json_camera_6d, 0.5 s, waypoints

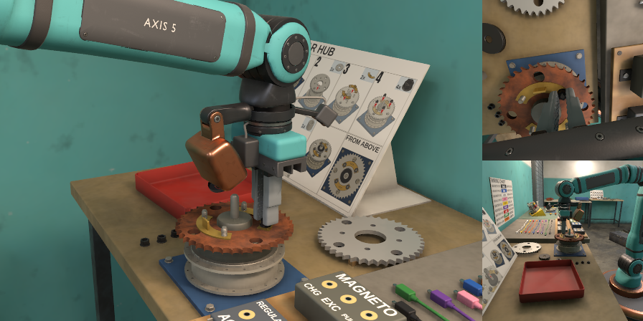R 34 72 822, -1 95 32, 54 27 -80, 12. Base. Camera 438, 0 -95 -32
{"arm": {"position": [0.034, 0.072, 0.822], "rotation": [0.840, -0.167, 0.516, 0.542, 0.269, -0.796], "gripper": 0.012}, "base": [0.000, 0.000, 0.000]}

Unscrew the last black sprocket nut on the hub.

{"arm": {"position": [0.035, 0.073, 0.823], "rotation": [0.899, 0.148, -0.412, -0.438, 0.281, -0.854], "gripper": 0.027}, "base": [0.000, 0.000, 0.000]}
